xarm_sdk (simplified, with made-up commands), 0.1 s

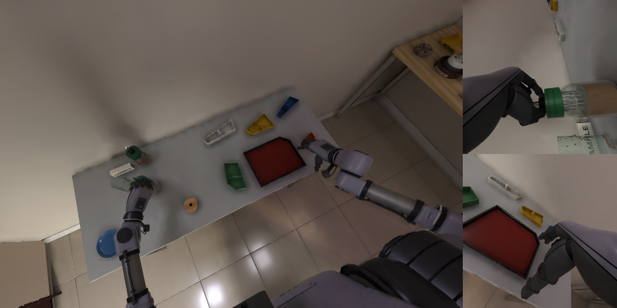R 318 -442 147, 0 0 -100, 100 0 0, 96, tips 15 -12 123, 26 105 124, 5 106 125, -16 106 122, -40 102 103. L 529 252 136, 89 20 -40, -33 90 -28, 5, tips 10 -34 123, 22 -64 126, 5 -45 63, -12 -43 56, -28 -41 51. Base. Camera 212 -24 896, 33 -15 -93, -43 -90 0
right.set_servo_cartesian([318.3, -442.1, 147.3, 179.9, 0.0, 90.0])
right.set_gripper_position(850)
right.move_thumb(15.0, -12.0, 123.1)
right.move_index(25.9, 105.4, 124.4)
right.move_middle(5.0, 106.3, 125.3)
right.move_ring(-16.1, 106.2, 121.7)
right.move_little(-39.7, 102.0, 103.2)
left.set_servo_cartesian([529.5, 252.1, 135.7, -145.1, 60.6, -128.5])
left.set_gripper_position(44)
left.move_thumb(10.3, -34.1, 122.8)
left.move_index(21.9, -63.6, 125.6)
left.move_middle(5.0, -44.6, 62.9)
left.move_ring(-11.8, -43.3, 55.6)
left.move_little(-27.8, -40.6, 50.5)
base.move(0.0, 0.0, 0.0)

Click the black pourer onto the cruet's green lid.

right.set_servo_cartesian([315.6, -442.4, 147.2, 180.0, 0.0, 90.0])
left.set_servo_cartesian([526.2, 252.4, 135.5, -147.7, 60.3, -131.3])
left.set_gripper_position(0)
left.move_thumb(18.8, -63.6, 109.4)
left.move_index(18.9, -29.8, 108.4)
left.move_middle(5.0, -44.7, 62.9)
left.move_ring(-11.6, -43.4, 55.6)
left.move_little(-27.6, -40.7, 50.5)
base.move(0.0, 0.2, 0.0)
